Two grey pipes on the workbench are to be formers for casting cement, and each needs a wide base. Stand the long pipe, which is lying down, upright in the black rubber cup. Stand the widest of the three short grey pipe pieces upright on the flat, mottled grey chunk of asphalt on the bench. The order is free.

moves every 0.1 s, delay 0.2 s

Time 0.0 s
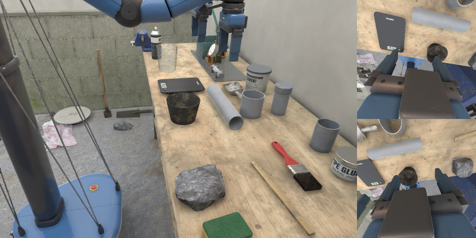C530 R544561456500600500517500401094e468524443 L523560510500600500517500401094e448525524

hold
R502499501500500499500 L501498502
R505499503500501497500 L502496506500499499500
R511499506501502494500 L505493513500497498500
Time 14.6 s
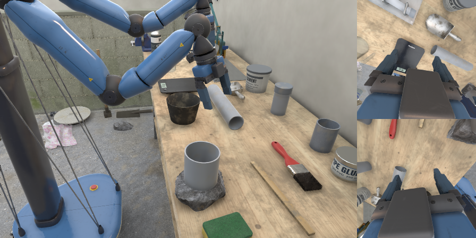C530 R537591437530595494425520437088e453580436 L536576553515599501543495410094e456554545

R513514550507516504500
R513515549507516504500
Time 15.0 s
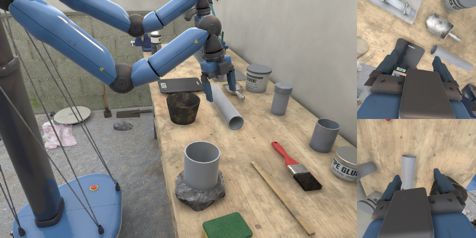C530 R543597459523597497410520460088e459574445 L536576553515599501543495410094e456554545

R512517542506513504500
R509513533505511503500
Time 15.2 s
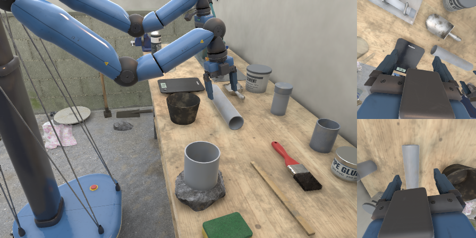C530 R547602472518598499405517473088e462569450 L536576553515599501543495410094e456554545

R506509522504507501500
R504505511503504500500
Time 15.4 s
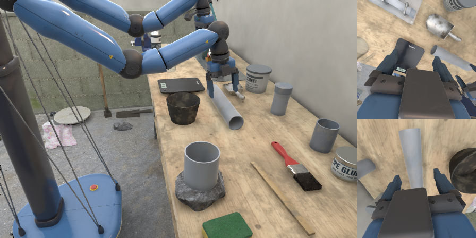C530 R548605479516599501403516481088e464565454 L536576553515599501543495410094e456554545

R501501504
hold
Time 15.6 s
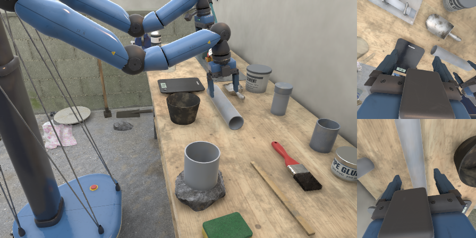C530 R549606481516599502403516484088e465563455 L536576553515599501543495410094e456554545

hold
hold
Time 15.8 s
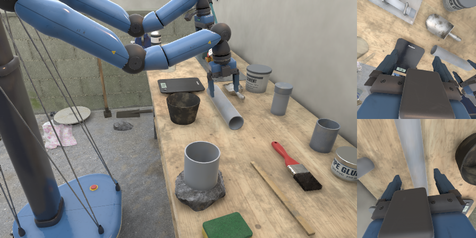C530 R549606481516599503403516484088e465563455 L536576553515599501543495410094e456554545

R501505499
R502512499
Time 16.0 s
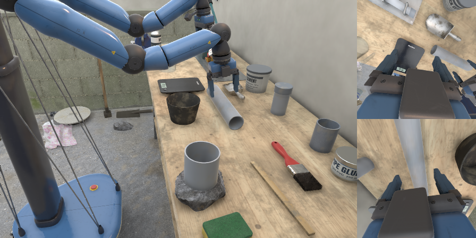C530 R549606481516599503403516484088e465563455 L536576553515599501543495410094e456554545

R503523499500500501500
R505531499
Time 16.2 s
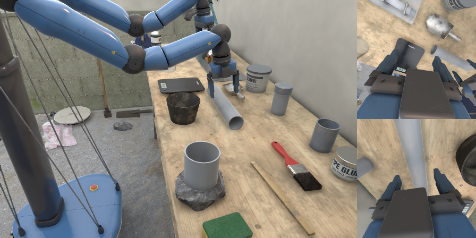C530 R550610481516599503403516484088e465563454 L536576553515599501543495410094e456554545

R505532500
R504528500
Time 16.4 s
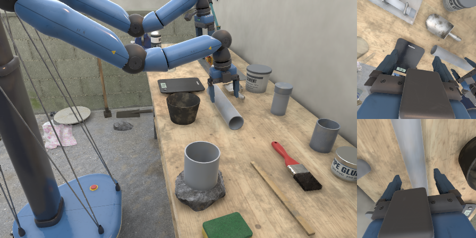C530 R551616481515599502402515484088e466562454 L536576553515599501543495410094e456554545

R503520500
R502513500
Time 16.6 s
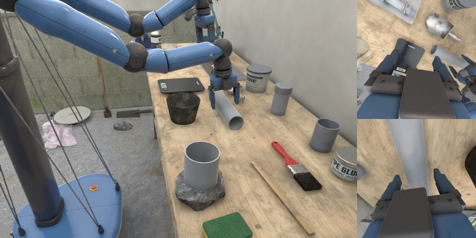C530 R552622481515599502402515484088e467561454 L536576553515599501543495410094e456554545

R501506500
R500502500
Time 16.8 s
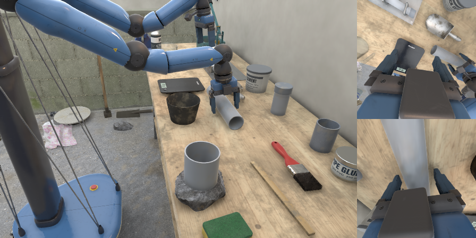C530 R552625481515599503402515484088e468560455 L536576553515599501543495410094e456554545

hold
R500499500500499500460
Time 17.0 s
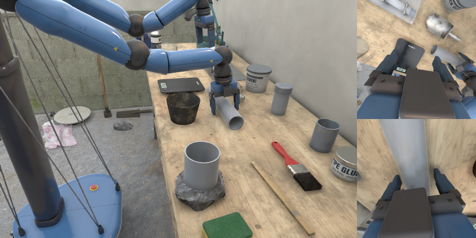C530 R552626481515599503402515484088e468560455 L536576553515599501543495410094e456554545

R500499500500499500460
R499499500500500500460
R499499500500500500460
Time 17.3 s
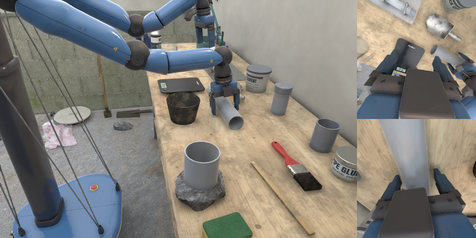C530 R552626481515599503403515483088e468560455 L536576553515599501543495410094e456554545

R500499500500500500460
R500500500500500500460
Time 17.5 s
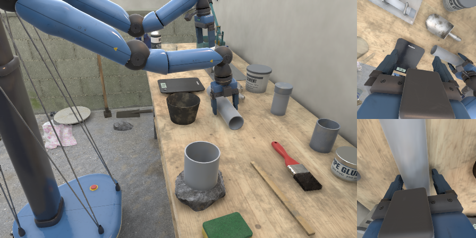C530 R552626481515599503403515483064e468560455 L536576553515599501543495410094e456554545

R500500500500500500490
R500500500500500500490
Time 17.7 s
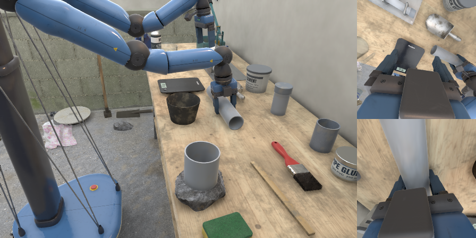C530 R552626481515599503403515483060e468560455 L536576553515599501543495410094e456554545

R500500500500500500490
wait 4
R500493500
R499484500499500499500
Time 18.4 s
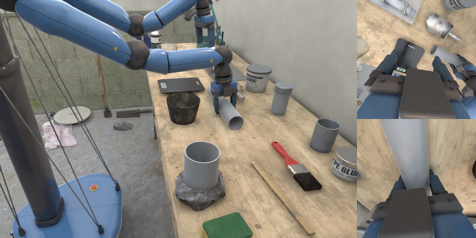C530 R552626481515599503403515483060e468560455 L536576553515599501543495410094e456554545

R498470499497499498500
R495458498494498497500
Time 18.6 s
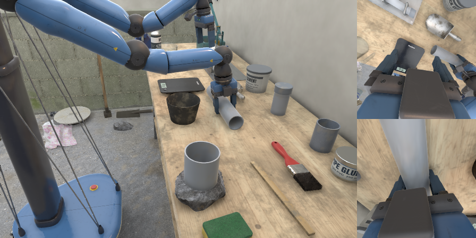C530 R552623481516599502403516483060e467561455 L537576553515599501543495410094e456554545

R491452497490496494500
R488452495486495492500
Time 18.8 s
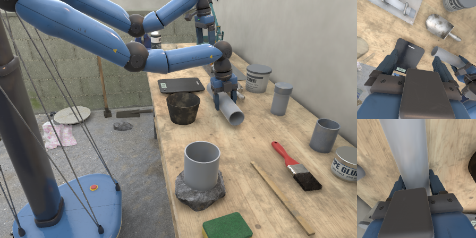C530 R552617480517599499403517482060e465563455 L537577553515599501543495410094e456554545

R488453494484494492500
R488454495484494492500
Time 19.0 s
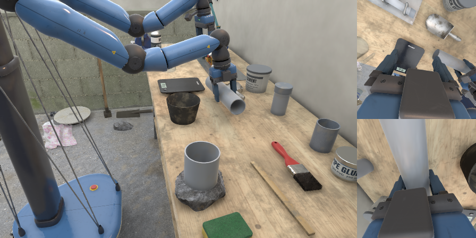C530 R550606480522597492405520477060e462566457 L536576553515599501543495410094e456554545

R488455495484494491500
R488457494484494491500
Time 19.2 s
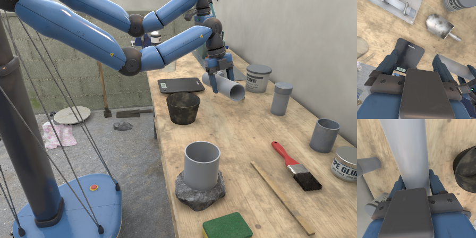C530 R546594478531593479408523468060e460567460 L536576553515599501543495410094e456554545

R487460494484494491500
R486463495484494491500
